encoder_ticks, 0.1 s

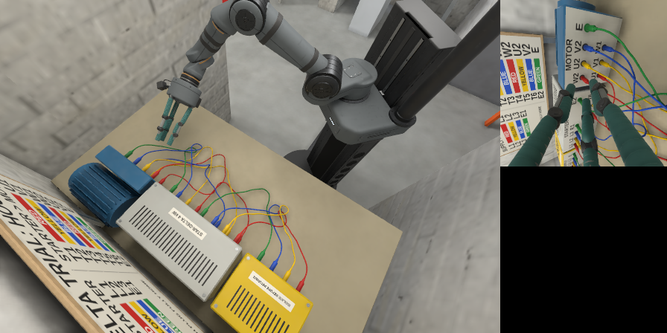R joints -13 41 50 95 -77 -69 -75, 746 36 181, 60 64 -48, 28 -73 -62, 30. Torso joints 815. Base. Camera 586 518 831, -13 -43 -90, -97 25 3
1896,2519,2611,3131,1167,1266,1194,30,815,0,0,2048

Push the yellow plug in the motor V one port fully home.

1880,2520,2584,3125,1112,1316,1143,30,815,0,0,2048
